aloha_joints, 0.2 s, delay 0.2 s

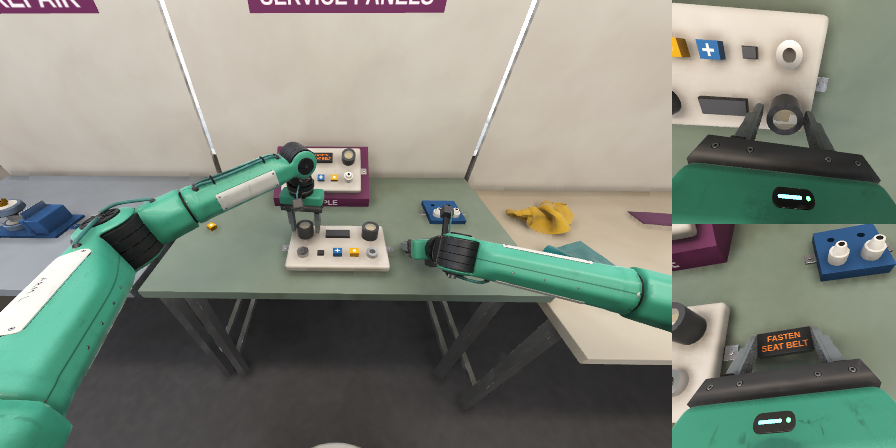R joints 71 56 -88 120 -154 64 75, 637 -241 16, 77 4 -64, 6 -100 1, 77. L joints 81 22 -76 79 80 -98 48, 671 88 55, -1 -1 -100, 13 99 -1, 60. Torso joints 574. Base. Head 0 40. Camera 141 -1 514, 76 0 -64, 0 -100 0
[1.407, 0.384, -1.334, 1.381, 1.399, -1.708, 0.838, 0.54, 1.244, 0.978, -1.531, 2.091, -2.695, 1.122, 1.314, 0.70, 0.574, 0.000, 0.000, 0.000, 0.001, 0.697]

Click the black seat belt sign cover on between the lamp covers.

[1.373, 0.378, -1.279, 1.382, 1.360, -1.738, 1.734, 0.54, 1.245, 0.978, -1.531, 2.091, -2.695, 1.123, 1.313, 0.61, 0.574, 0.000, 0.000, 0.000, -0.001, 0.697]
